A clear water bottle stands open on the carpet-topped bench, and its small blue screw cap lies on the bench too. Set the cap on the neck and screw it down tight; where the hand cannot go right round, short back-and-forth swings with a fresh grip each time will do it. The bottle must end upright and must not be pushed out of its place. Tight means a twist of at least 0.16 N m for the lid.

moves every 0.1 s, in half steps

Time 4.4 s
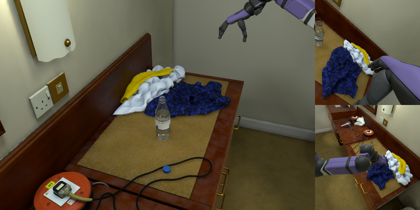C535 R584624559500600500406500535093t515490622i521603619m504605623r487605619l472601598e664595513

hold
B500502504
B500509513
B500518527
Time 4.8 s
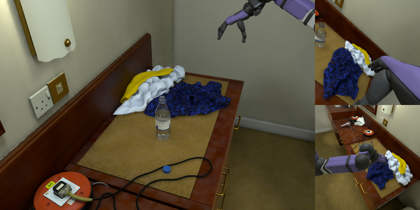C535 R582624555500600500406500533093t515490622i521603619m504605623r487605619l472601598e663595511

B500527540
B501534551
B503540560
B506544568
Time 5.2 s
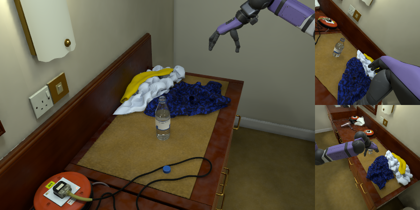C535 R567624523500600500401500517093t515490622i521603619m504605623r487605619l472601598e655595495

B508546573
B510546574
B512545574
B514541571
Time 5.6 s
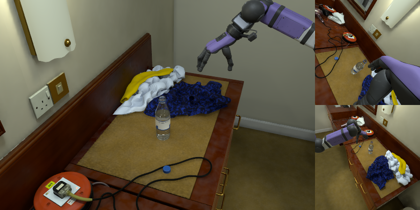C535 R551624478500600500400500494093t515490622i521603619m504605623r487605619l472601598e643595471

B515536565
B514530557
B513523548
B510517536
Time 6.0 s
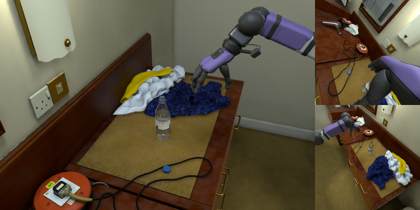C535 R543624446500600500402500478093t515490622i521603619m504605623r487605619l472601598e635595452

B506511523
B503504510
hold
hold
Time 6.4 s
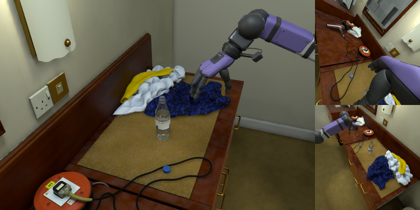C535 R542624440500600500403500475093t515490622i521603619m504605623r487605619l472601598e634595448

hold
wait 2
Ri501500500r500495501l500499500
Rm501500500r500474502l501486506
Ri502500500m502500500r501442488l504458504
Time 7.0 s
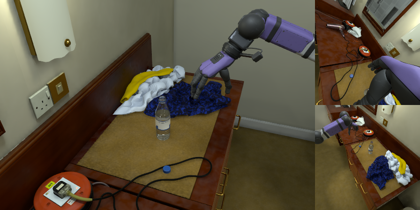C535 R542624440500600500403500475093t515490622i522603619m504605623r487597621l472598600e634595448

Rm502500500r503437465l508440486
Rr504457462l508449469
Rr503482470l506473471
Rr501495487l503493484
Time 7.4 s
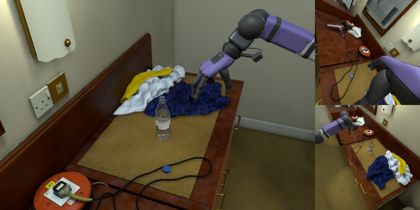C535 R542624440500600500403500475093t515490622i523603619m506605623r491533585l480535578e634595448

Rr500499495l502499496
R494506499501498503500t500508500i500494502m500492500r500500497l502499496
R481516497501496510500t500512500i500489503m500488500
R474526497500496516500t500511500m500488500
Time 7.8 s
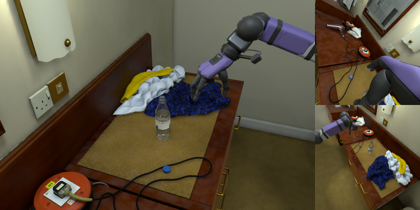C535 R540625440497600500404498474086t515497622i523598621m506598623r491532579l481533572e637596447

R463536500501494523500t500511500i500491502m500488500
R450544500502492529500t500512500i500490501m500488500
R444550501505492532500t500510500i500491501m500489500
R444552501506492535500t500507500i500494500m500495500
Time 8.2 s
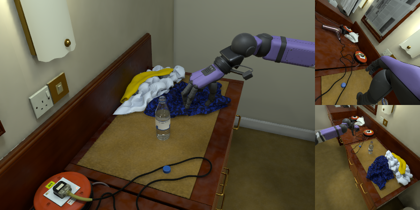C535 R531633439482598500406483469062t515509622i523587623m506585623r491532578l481532571e643598443

R444554501504492534500t500504500i500495500m500497500
R445552500504492534500t500499500i500497500m500497499r500499499l501500499
R449544501503494531500t500495500i500499500m500499500l501500500
R457540499502494526500t500501500i500499500m500499500
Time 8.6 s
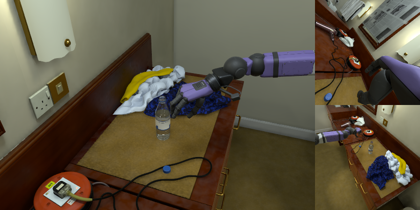C535 R519644440459591501415462463052t515513622i523581623m506580623r491531578l482532570e641597443

R470526500502496517500t501512498i500493500m500494499r500499498l501500499
R488510500t500504500i500499500m501500500r500501500l501500500
Rt500499500m500502500r500501500
Rt499496501r500500501
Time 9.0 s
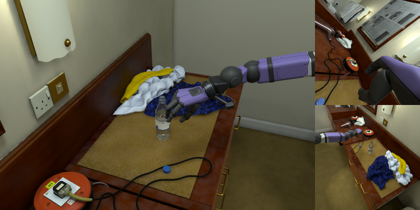C535 R513649440450587501420455460045t516518622i523578623m506578622r491531578l482532570e637597444

hold
R500504500
R500514500e500514500
R500526500e500530500
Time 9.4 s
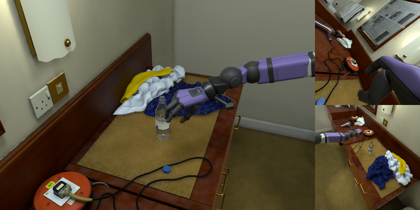C535 R513650440450587501420454461050t515515622i523580623m506580623r492531579l482532570e637597444

R500538500e500540500
R500548500e497540501
R500552500e497540501
R500544500e500540500
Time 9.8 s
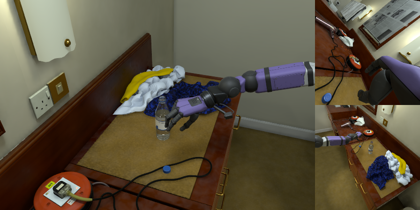C535 R513660440450587501420454461050t515515622i523580623m506580623r492531579l482532570e637606444

R500540500e500540500
R500540500e500540500
R500542500e500540500
R500538500e500540500
